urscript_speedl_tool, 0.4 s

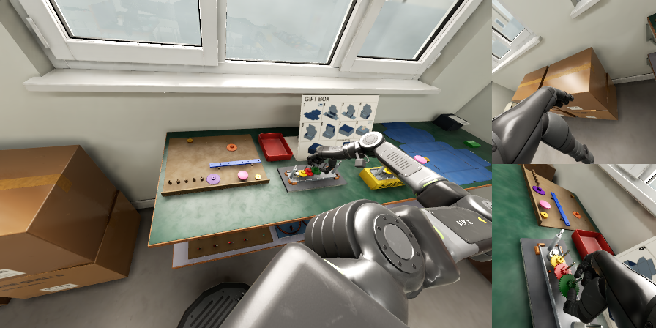R 358 505 470, -8 100 0, -84 -7 54, 11, tips 17 28 106, 17 66 108, 7 44 73, -10 41 63, -22 40 57. L -447 309 16, 0 100 0, 71 0 -70, 96, tips 15 12 123, 21 -106 124, 4 -106 125, -13 -107 122, -28 -104 102. Base. Head -46 41. Camera 558, 8 73 68, 99 -10 0

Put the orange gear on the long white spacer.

speedl(in_tool([0.022, 0.114, -0.101, 0.00, 0.00, 0.00]), a=5) # right
rq_move(225) # right
set_thumb([0.000, 0.000, 0.000]) # right
set_index([0.000, 0.000, 0.000]) # right
set_middle([0.000, 0.000, 0.000]) # right
set_ring([0.000, 0.001, 0.003]) # right
set_little([-0.001, 0.000, 0.003]) # right
speedl(in_tool([0.000, 0.001, 0.000, 0.00, 0.00, 0.00]), a=5) # left
rq_move(0) # left
set_thumb([0.000, 0.000, 0.000]) # left
set_index([0.000, 0.000, 0.000]) # left
set_middle([0.000, 0.000, 0.000]) # left
set_ring([0.000, 0.000, 0.000]) # left
set_little([0.000, 0.000, 0.000]) # left
set_base([0.000, 0.000, 0.000])
set_head([0.00, 0.00])
